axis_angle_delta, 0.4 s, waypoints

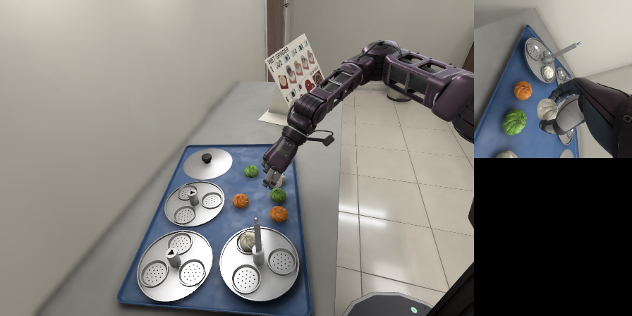R 459 -241 94, 31 -15 -94, 51 86 3, 36, tips 13 15 104, 20 63 105, 5 62 105, -8 35 48, -18 34 44. Base. Camera 486 258 555, 10 -79 -61, -99 -6 -9

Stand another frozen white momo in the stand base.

position: -1.8 10.8 -1.4; rotation: 0.02 0.05 1.00 7.6; gripper: 2.0; thumb: 0.0 0.9 -0.1; index: -0.1 -0.5 0.0; middle: 0.0 -0.5 -0.1; ring: 0.0 0.0 0.0; little: 0.0 0.1 -0.1
base: 0.0 0.0 0.0
